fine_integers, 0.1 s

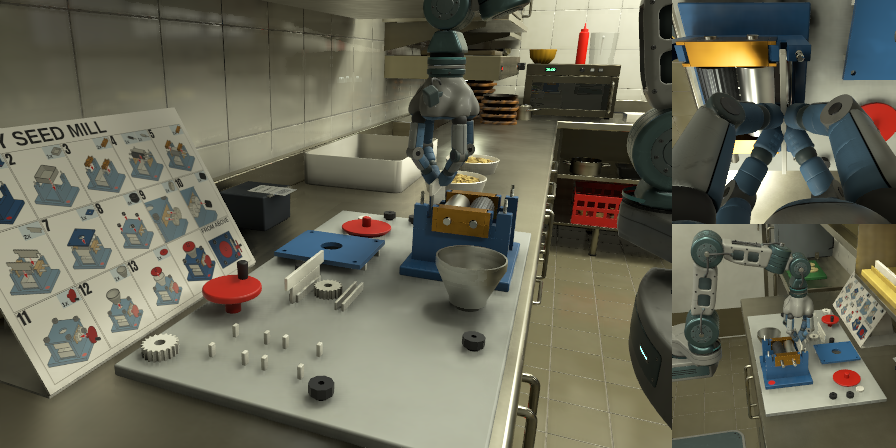R 466 -159 1013, 0 0 -100, 69 -72 0, 7, tips 0 -13 156, 12 0 157, 0 13 157, -13 0 157. Base. Camera 308 717 1199, 35 -89 -30, -93 -37 1
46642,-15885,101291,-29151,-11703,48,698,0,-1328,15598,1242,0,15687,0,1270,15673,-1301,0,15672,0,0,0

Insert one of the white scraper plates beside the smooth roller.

46644,-15890,99783,-29157,-11704,25,0,0,-146,14928,-915,0,14390,0,-807,14387,807,0,14380,18,-1,2
